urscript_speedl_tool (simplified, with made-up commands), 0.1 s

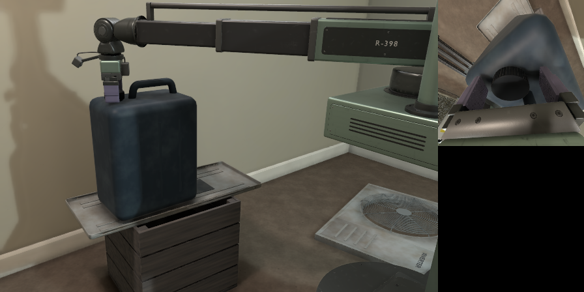R -307 249 1134, 0 100 0, -14 0 99, 94. Camera 1006, 1 34 94, 100 -2 0

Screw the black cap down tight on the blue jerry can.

speedl(in_tool([0.000, 0.000, 0.000, 0.00, 0.00, 0.00]), a=5)
rq_move(0)
